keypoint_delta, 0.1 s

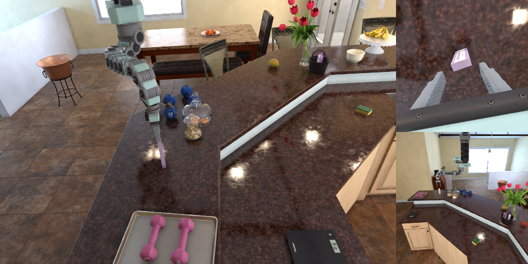R -257 793 1109, 0 100 1, 14 1 -99, 67. Base. Camera 1008, -4 58 81, 100 6 0

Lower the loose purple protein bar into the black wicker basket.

R500534502493501493507500505 B500500500
